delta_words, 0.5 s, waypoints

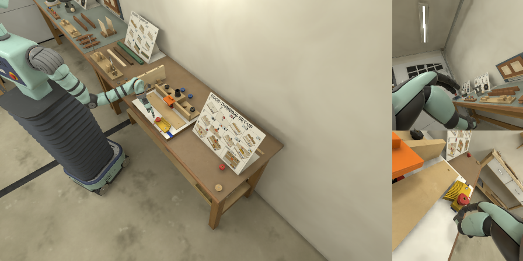R -320 1113 1012, -7 99 11, 53 13 -83, 0, tips 27 65 79, 19 94 101, 5 34 54. L -1367 930 1526, 23 61 76, 27 71 -65, 60, tips 12 -3 104, 18 -76 105, 4 -76 105. Base. Camera 1182, 0 80 61, 100 0 0

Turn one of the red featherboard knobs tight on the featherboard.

R right 37 down 1 near 19 tipaway 0 open 1t500500500i505499501m500499500 L right 3 away 2 tipaway 0 open 1t500500500i500500500m500499500 B500500500
